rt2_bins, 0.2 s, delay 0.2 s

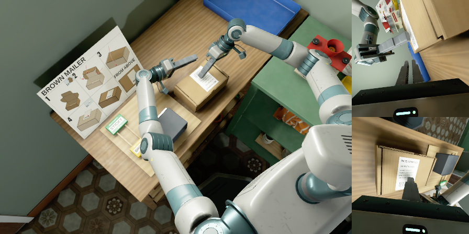R 622 -183 949, 3 55 -83, -18 82 54, 0. L 705 -201 965, -10 -99 -14, 25 11 -96, 12. Base. Camera 187 300 2069, 28 -22 -93, -60 -80 1

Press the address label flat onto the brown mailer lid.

0 136 130 124 128 128 128 255 128 128 128 128 128 128 231 128 128 128
